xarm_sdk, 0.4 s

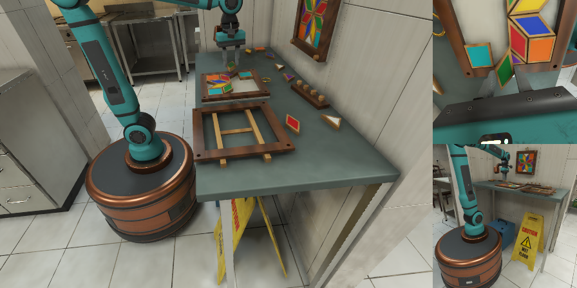R 531 -4 926, 0 1 -100, -99 -11 0, 39. Camera 396 -921 1232, 4 78 -63, 99 -10 -6
arm.set_servo_cartesian([531.4, -4.2, 926.2, -180.0, 0.3, -83.4])
arm.set_gripper_position(303)

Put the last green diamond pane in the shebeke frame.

arm.set_servo_cartesian([538.0, -54.9, 912.4, -180.1, 0.0, -90.6])
arm.set_gripper_position(227)
